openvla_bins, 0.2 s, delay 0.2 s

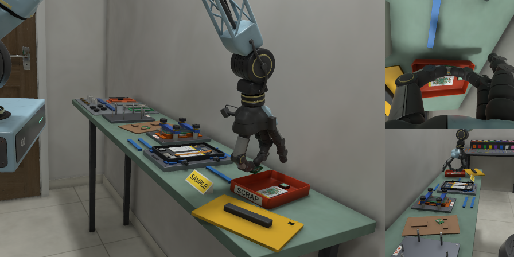R 165 101 938, 8 93 37, 72 -31 62, 6, tips 0 -18 159, 30 95 176, 0 12 160, -30 94 176. Camera 360, 8 -97 -23

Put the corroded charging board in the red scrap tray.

129 128 127 128 128 128 0 128 128 128 128 128 128 128 128 128 128 128 128
